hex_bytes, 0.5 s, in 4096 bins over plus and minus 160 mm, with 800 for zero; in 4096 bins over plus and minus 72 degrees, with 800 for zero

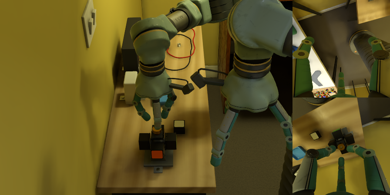R -22 721 863, 1 100 0, -81 1 -58, 33, tips 0 -24 147, 21 13 146, -21 13 146. L 147 556 600, 0 100 0, -21 0 98, 142, tips 0 82 147, 71 -41 147, -71 -41 147. Camera 862, -4 60 80, 100 7 0

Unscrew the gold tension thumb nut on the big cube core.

7F87FA808800800800C378008008008008008008008008007FF8057FE800800800000800800800800800800800800800
